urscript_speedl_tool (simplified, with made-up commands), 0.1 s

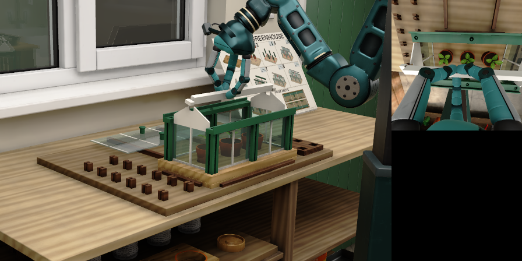R 73 273 1429, -19 98 6, 94 16 31, 7, tips 0 -8 150, 7 4 150, -17 10 153. Base. Camera 1380, 1 25 97, 100 -3 0

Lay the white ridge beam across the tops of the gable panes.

speedl(in_tool([-0.011, 0.007, 0.006, 0.00, 0.00, 0.00]), a=5)
rq_move(255)
set_thumb([0.000, 0.000, 0.000])
set_index([0.000, 0.000, 0.000])
set_middle([0.000, 0.000, 0.000])
set_base([0.000, 0.000, 0.00])
